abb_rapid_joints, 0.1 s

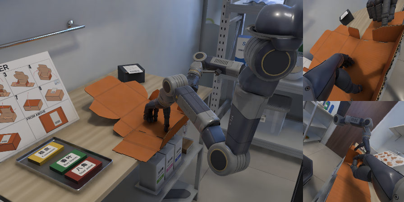R joints 54 33 -54 71 87 -97 -93, 429 -166 785, -3 40 -91, -7 91 41, 0, tips 33 78 94, 29 110 122, 5 40 64, -10 38 59, -22 37 55. L joints 27 14 -53 101 13 -73 -2, 455 46 778, -1 1 -100, -86 51 1, 74, tips 15 -3 124, 21 -91 125, 4 -92 125, -12 -92 122, -28 -93 108. Torso joints 542. Base. Camera -22 970 1372, 44 -79 -43, -87 -50 2
T_ROB_R: MoveAbsJ [53.5,32.7,-54.2,71.0,86.8,-97.1,-92.6], vmax, fine, tool0;
T_ROB_R: g_MoveTo 0.0;
T_ROB_R: Set_thumb [32.6,77.5,94.4];
T_ROB_R: Set_index [29.0,109.7,121.7];
T_ROB_R: Set_middle [5.3,40.1,64.2];
T_ROB_R: Set_ring [-10.1,37.8,58.5];
T_ROB_R: Set_little [-22.0,37.1,54.8];
T_ROB_L: MoveAbsJ [27.3,14.2,-53.0,101.2,13.1,-73.2,-2.0], vmax, fine, tool0;
T_ROB_L: g_MoveTo 73.7;
T_ROB_L: Set_thumb [14.7,-2.6,124.2];
T_ROB_L: Set_index [21.3,-91.1,124.8];
T_ROB_L: Set_middle [4.0,-91.6,125.5];
T_ROB_L: Set_ring [-12.4,-91.9,121.6];
T_ROB_L: Set_little [-27.6,-93.2,107.8];
Set_torso [541.5];
Set_base [0.0,0.0,0.0];

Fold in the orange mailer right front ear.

T_ROB_R: MoveAbsJ [50.0,33.3,-56.2,69.7,87.9,-95.4,-93.3], vmax, fine, tool0;
T_ROB_R: Set_thumb [32.9,78.4,95.1];
T_ROB_R: Set_index [27.7,110.8,121.3];
T_ROB_R: Set_middle [5.3,40.2,64.1];
T_ROB_R: Set_ring [-10.1,37.9,58.3];
T_ROB_R: Set_little [-21.7,37.1,54.8];
T_ROB_L: MoveAbsJ [26.8,15.0,-53.0,99.6,13.5,-73.8,-1.4], vmax, fine, tool0;
T_ROB_L: g_MoveTo 78.4;
T_ROB_L: Set_thumb [14.5,-2.6,124.2];
T_ROB_L: Set_middle [3.0,-100.6,126.5];
T_ROB_L: Set_ring [-12.5,-92.3,121.6];
T_ROB_L: Set_little [-27.5,-93.0,107.9];
Set_base [0.1,-0.2,0.0];
